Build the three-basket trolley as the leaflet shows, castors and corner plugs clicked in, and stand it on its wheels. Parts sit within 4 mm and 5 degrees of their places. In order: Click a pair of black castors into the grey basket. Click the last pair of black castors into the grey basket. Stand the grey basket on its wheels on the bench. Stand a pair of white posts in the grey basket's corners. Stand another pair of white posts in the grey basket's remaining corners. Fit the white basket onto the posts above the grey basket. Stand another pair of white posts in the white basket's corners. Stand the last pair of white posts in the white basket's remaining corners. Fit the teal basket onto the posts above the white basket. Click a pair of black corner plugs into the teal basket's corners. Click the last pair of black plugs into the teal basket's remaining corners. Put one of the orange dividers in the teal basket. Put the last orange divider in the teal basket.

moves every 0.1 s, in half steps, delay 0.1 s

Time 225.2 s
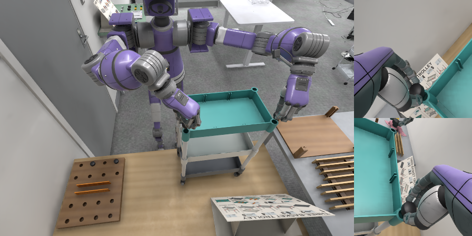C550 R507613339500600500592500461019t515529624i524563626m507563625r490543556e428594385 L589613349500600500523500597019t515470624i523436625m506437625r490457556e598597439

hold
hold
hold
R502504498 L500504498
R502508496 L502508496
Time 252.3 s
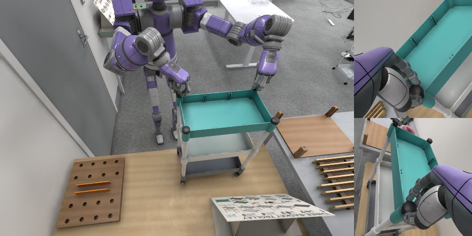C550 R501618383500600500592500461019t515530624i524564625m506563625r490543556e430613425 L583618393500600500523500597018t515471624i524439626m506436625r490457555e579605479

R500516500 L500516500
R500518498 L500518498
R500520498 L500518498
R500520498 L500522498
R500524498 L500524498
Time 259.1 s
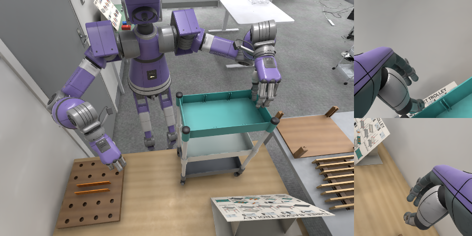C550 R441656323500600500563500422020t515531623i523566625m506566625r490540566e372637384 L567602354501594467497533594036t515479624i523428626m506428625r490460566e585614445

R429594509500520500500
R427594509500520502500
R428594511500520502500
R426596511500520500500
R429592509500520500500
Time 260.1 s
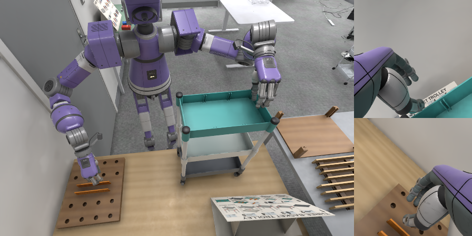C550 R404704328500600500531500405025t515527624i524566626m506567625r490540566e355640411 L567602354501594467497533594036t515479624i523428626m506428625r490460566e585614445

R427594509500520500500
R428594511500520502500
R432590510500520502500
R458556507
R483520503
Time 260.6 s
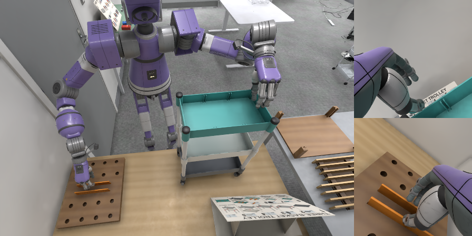C550 R386728330500600501514501401025t515527624i524566626m506567625r490540566e358647417 L567602354501594467497533594036t515479624i523428626m506428625r490460566e585614445

hold
R500500498500502500500
L500500500
R500504500t500504500i500497500m500497500
R502522500t500506500i500494500m500495500
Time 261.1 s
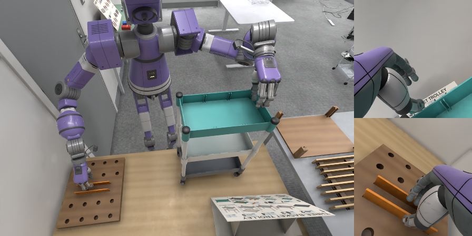C550 R384730331500600500511500401025t515527624i524566626m506567625r490540566e359649418 L567602354501594467497533594036t515479624i523428626m506428625r490460566e585614445

R502540500m500495500
R500544500t500505500i500494500m500495500
R500536500t500505500i500494500m500495500
R500520500i500494500m500495500
Rt500505500i500494500m500495500
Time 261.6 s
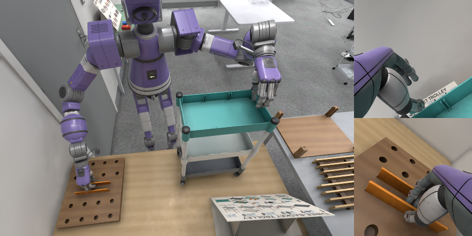C550 R384738331500600501511501401010t515534625i524558626m506560626r490540566e362653416 L567602354501594467497533594036t515479624i523428626m506428625r490460566e585614445

Rt500505500i500494500m500495500
Rt500505500i500498500m500495500
Rt500502499i499496498m500499499
R500502500t500506498i499495498m500498499
Rt501510496i498492497m500496497r500500497
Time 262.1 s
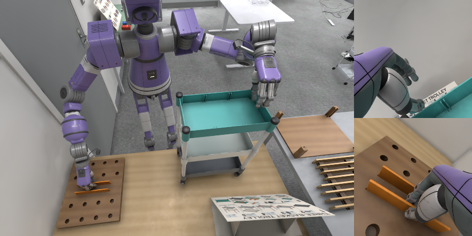C550 R384739331500600500511500401002t515537625i524554626m506555626r490540566e363653416 L567602354501594467497533594036t515479624i523428626m506428625r490460566e585614445

Rt501513495i498492497m500495497
Rr500500497
Rt501512496i498492497r500500497
hold
Rr500500497
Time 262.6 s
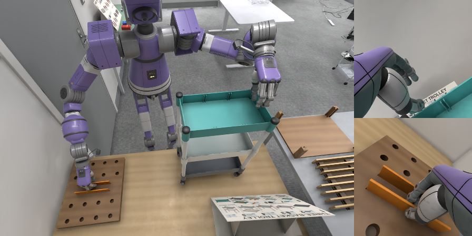C550 R384740331500600500511500401001t515538624i524554626m506554625r490540562e363653416 L567602354501594467497533594036t515479624i523428626m506428625r490460566e585614445

R500498500
Rr500501497
hold
hold
R500464500r500501498
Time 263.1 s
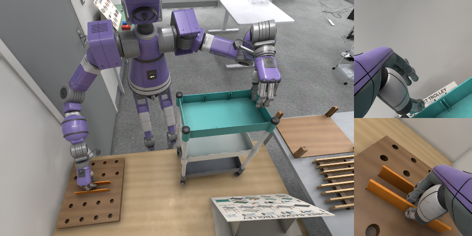C550 R384739331500600500511500401001t515538624i524554626m506554625r490541558e363653416 L567602354501594467497533594036t515479624i523428626m506428625r490460566e585614445

R500434500
R500444500
hold
hold
R500500500
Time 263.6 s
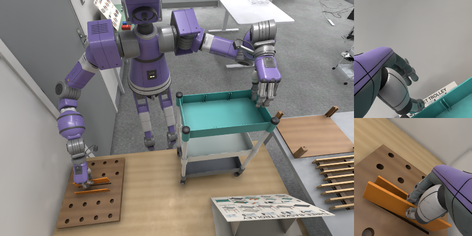C550 R384730331500600500511500401001t515538624i524553626m506555625r490542556e359649418 L567602354501594467497533594036t515479624i523428626m506428625r490460566e585614445

hold
Re508514510
R500500498e524536523
Re537548530
Re545552530
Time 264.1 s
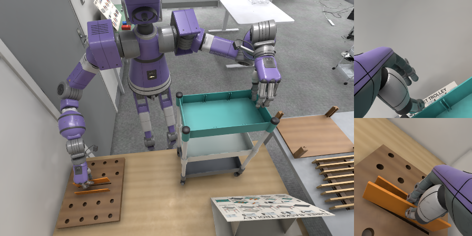C550 R384730331500600500511500401000t515538624i524553626m506555625r490542556e361652420 L567602354501594467497533594036t515479624i523428626m506428625r490460566e585614445

Re553552530
Re558552525
Re563550519
Re570548515
Re560538508
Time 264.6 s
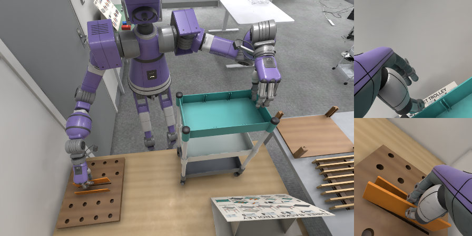C550 R384730331501600500511500401000t515538624i524553626m506555625r490542556e374665426 L567602354501594467497533594036t515479624i523428626m506428625r490460566e585614445

hold
R500500500t503512496m499496498r500501500
hold
hold
R510456490500492500500
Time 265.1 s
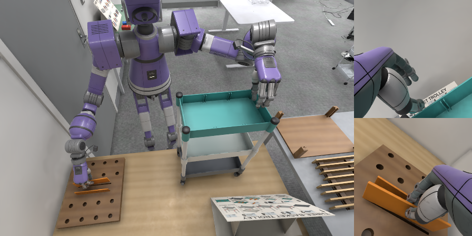C550 R384730331500600500511500401001t515538624i524553626m506555625r490543556e381670427 L567602354501594467497533594036t515479624i523428626m506428625r490460566e585614445

R519412479500486500500
R524386472500482500500
R524390474500480500500e474476468
R524388472500480500500
R524388472500480500500
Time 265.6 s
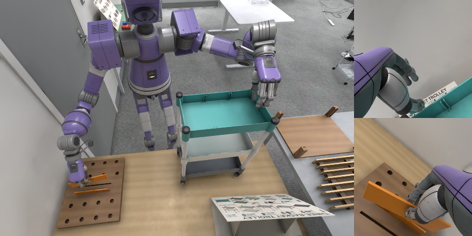C550 R388711326500600500522500403001t515538624i524553626m506555625r490543556e376666423 L567602354501594467497533594036t515479624i523428626m506428625r490460566e585614445

R524390472500482500500
R524390474500482498500
R524386472500482498500
R524388472500480500500
R524388472500480500500
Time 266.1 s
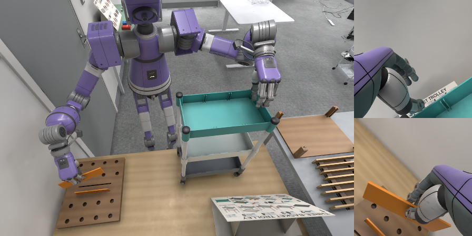C550 R394683319500600500538500408001t515538624i524553626m506555625r490543556e370657410 L567602354501594467497533594036t515479624i523428626m506428625r490460566e585614445

R524392474500482500500
R522390474500482498500e505452429
R522392474500482498500e513450429
R524390472500482500500
R524386472500482500500
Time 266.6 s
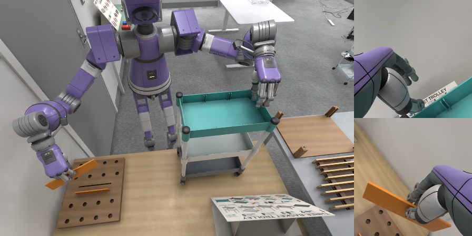C550 R400655313500600500553500415001t515538624i524553626m506555625r490543556e370645392 L567602354501594467497533594036t515479624i523428626m506428625r490460566e585614445

R524392474500482500500
R524390474500482498500
R526388473500480498500e529418439
R526388473498480500500e526408446
R524390474498482500500e522400456
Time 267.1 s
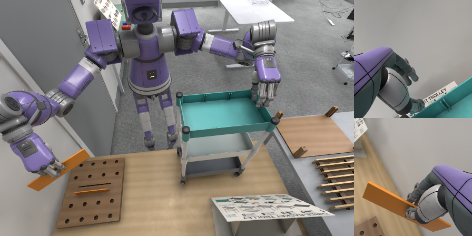C550 R406626306500600501566500425001t515538624i524553626m506555625r490543556e376626375 L567602354501594467497533594036t515479624i523428626m506428625r490460566e585614445

R524388474498482500500e531396460
R524390474498482500500e540394464
R524394474498484500500e547392471
R513432484498490500500
R505470495498496500500
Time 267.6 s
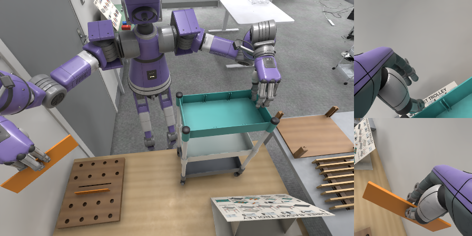C550 R412599299500600500578500437001t515538624i524553626m506555625r490543556e385600365 L567602354501594467497533594036t515479624i523428626m506428625r490460566e585614445

hold
hold
hold
B499502504
B496507512
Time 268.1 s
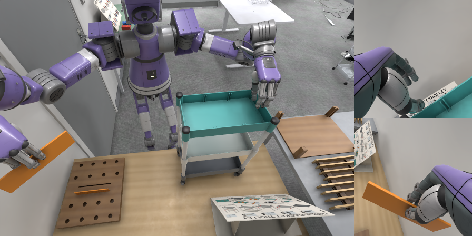C550 R413595299500600500579500438001t515538624i524553626m506555625r490543556e387596364 L567602354501594467497533594036t515479624i523428626m506428625r490460566e585614445

B492512521
B489517529
B486522536
B483526543
Ri498492497m500496499 B480530551
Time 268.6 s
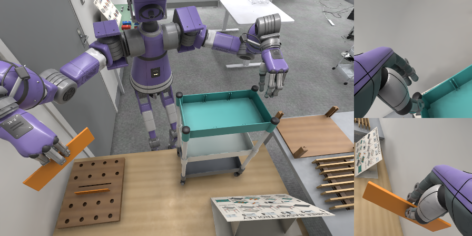C550 R431595301500600500583500445001t515538624i524553626m506555625r490543556e399596365 L580602368504594467490533594036t515479624i523428626m506428625r490460566e590614461

B479532556
B477534560
B475536563
B474537564
B474538566
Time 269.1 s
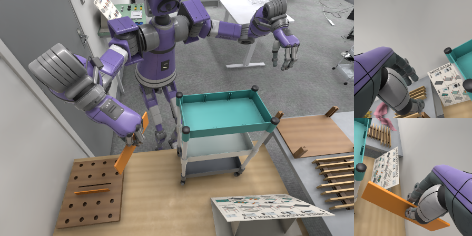C550 R475595314500600500593500462001t515538624i524553626m506555626r490543556e431596371 L607602410510594469471533590036t515479624i523428626m506428625r490460566e599614503

B474538567
B475537565
B476535560
B478532556
B480530553
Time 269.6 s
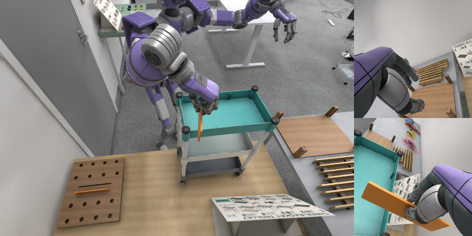C550 R521595341500600500599500485001t515538624i524553626m506555626r490543556e466596385 L628602464517594471451533581036t515479624i523428626m506428625r490460566e599614552

B482527546
B485523540
B488519533
B491514525
B494509515
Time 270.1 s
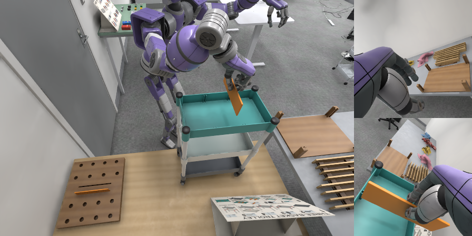C550 R549595364500600500600500501001t515538624i524553626m506555626r490543556e487596399 L635602503521594474439533572036t515479624i523428626m506428625r490460566e592614585

B497504507
hold
hold
hold
hold
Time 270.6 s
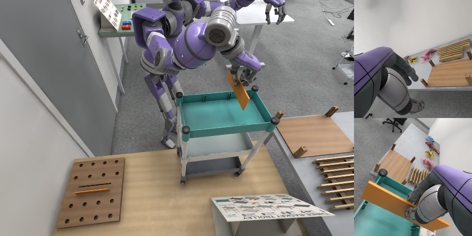C550 R553595368500600500600500503001t515538624i524553626m506555626r490543556e490596402 L635602509522594475437533570036t515479624i523428626m506428625r490460566e590614591

hold
R513528500500500497500
R524558499499498493500
R529576498499498493500
R523570497
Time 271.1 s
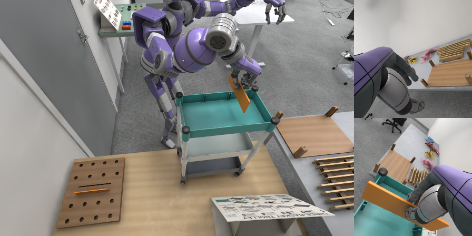C550 R556601369502600500600498504001t515538624i524553626m506555626r490543556e490601402 L635602510522594475437533570036t515479624i523428626m506428625r490460566e590614591

R514546499500500497500
hold
hold
hold
hold
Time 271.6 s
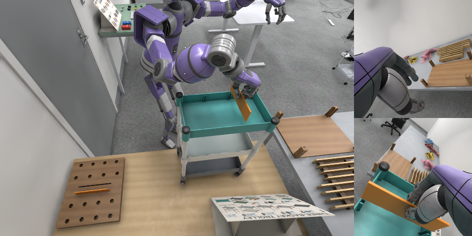C550 R559610368505600499600495504001t515538624i524553626m506555626r490543556e488608402 L635602510522594475437533570036t515479624i523428626m506428625r490460566e590614591

hold
hold
R499500498
hold
hold
Rt503512496m500495497
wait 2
R502504499497502500500
R503508498
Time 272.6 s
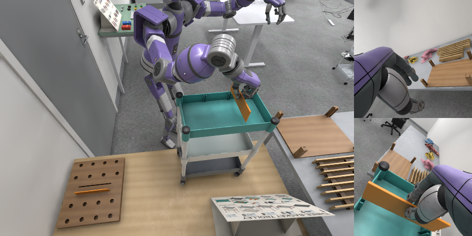C550 R559610368505600499600495504000t515538624i524553626m506555625r490543556e488608402 L635602510522594475437533570036t515479624i523428626m506428625r490460566e590614591

R502512499
R502510499498500501500
R500510500
R500508500
R500510500
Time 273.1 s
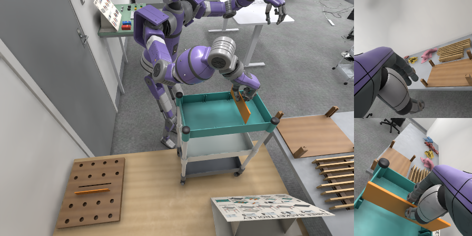C550 R559613368505600498600495503000t515538624i524553626m506555625r490543556e488610402 L635602510522594475437533570036t515479624i523428626m506428625r490460566e590614591

R500510500
R500510500
R500508500
R500506500
hold
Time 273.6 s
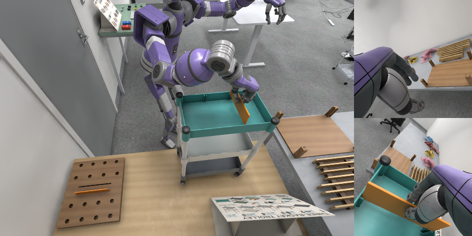C550 R559615368505600498600495503001t515538624i524553626m506555625r490543556e487611402 L635602510522594475437533570036t515479624i523428626m506428625r490460566e590614591

hold
R500512500
R500524500
R500532500
R500528500
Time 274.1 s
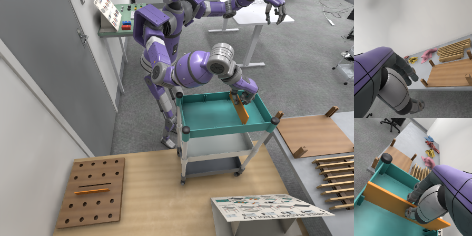C550 R559618368505600498600496503001t515538624i524553626m506555625r490543556e486613402 L635602510522594475437533570036t515479624i523428626m506428625r490460566e590614591

R500524500
R500520500
R500514500
R500510500
hold
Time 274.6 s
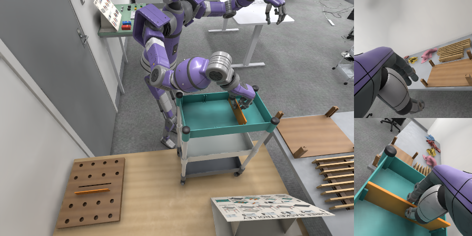C550 R559624368505600497600495503001t515538624i524553626m506555625r490543556e484617402 L635602510522594475437533570036t515479624i523428626m506428625r490460566e590614591

hold
R500500500t503509497i498494498m500496499
R500498500t501503499i499498499m500499499
Rt500499500i500501500m500501500
R500490500t500499500i500501500
R497458500t500498500i500502500m500502500
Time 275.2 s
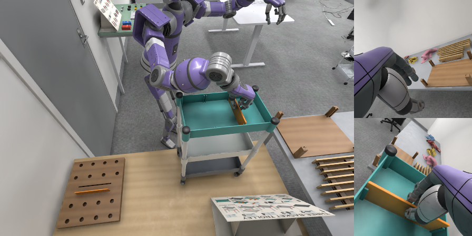C550 R559624368505600498600495503003t515537624i524554626m507556625r490543556e484617402 L635602510522594475437533570036t515479624i523428626m506428625r490460566e590614591

R492426499500504500500t500498500i500502500m500503500
R466422496500516500500t500495500i500507500m500506500r500499501
R438438492501528502500t500491500i500512500m500509500r500499505
R420456489501534502500t500493500r500499505
R417464488503536500500i500506500r500499505
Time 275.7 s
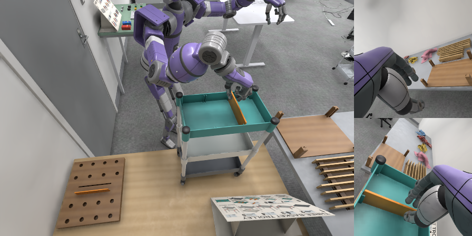C550 R551609366504600497599496490018t515530624i524563626m507564625r490542559e483610401 L635602510522594475437533570036t515479624i523428626m506428625r490460566e590614591

R416468490504538502500r500499505
R423470489502534503500r500499504
R449482494501522502500r500499503
hold
hold
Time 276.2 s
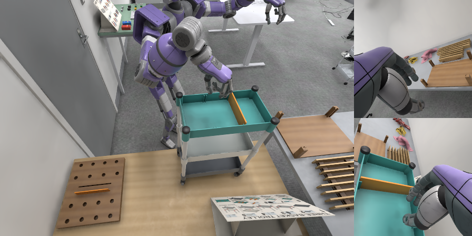C550 R533602364503600498593497464024t515527624i524567626m507566625r490540565e469609399 L635602510522594475437533570036t515479624i523428626m506428625r490460566e590614591

Rr500500501
hold
hold
B501498497
B505495490
B510489479
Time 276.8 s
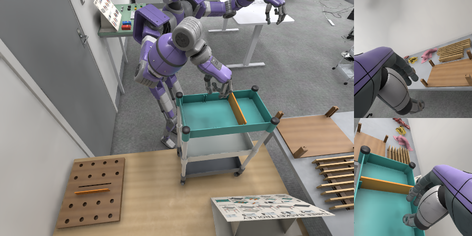C550 R533602364503600498593497464024t515527624i524567626m507566625r490540566e469609399 L635602509522594475437533570036t515479624i523428626m506428625r490460566e590614591

B515483467
B519477455
B522472447
B525468439
R499500499 B528465433
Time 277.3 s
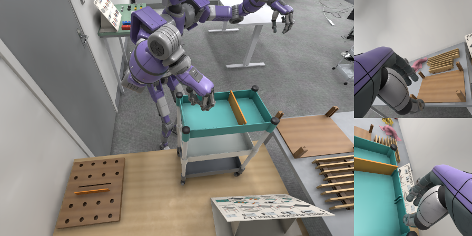C550 R514602347502600498588497453024t515527624i524567626m507566625r490540566e454609390 L634602478518594473447533578036t515479624i523428626m506428625r490460566e599614565

B530461426
B531459424
B532459422
B532459423
B530461426
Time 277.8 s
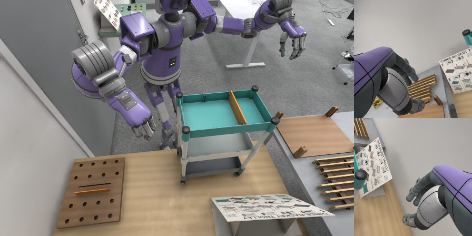C550 R469602321502600497573497432024t515527624i524567626m507566625r490540566e422609378 L618602418511595469468533589036t515479624i523428626m506428625r490460566e607614510

B528464432
B526468438
B523471445
B519477455
B514483466
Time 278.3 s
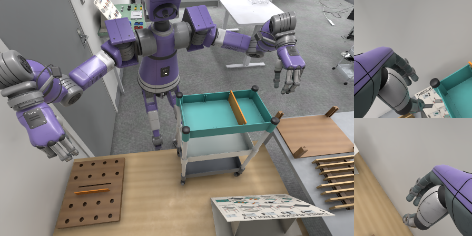C550 R423602308501600497555497417024t515527624i524567626m507566625r490540566e391609374 L590602366503595468490533594035t515479624i523428626m506428625r490460566e601614459

B510488476
B505494488
hold
hold
hold
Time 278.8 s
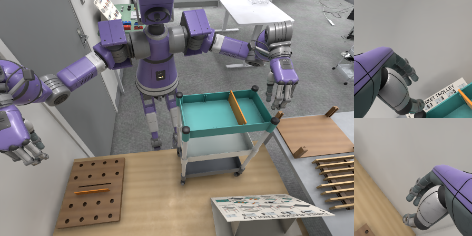C550 R407602306501600497549497413024t515527624i524567626m507566625r490540566e381609375 L579602352501594467497533594035t515479624i523428626m506428625r490460566e597614444

hold
hold
hold
hold
R492544507500504500500t500499500
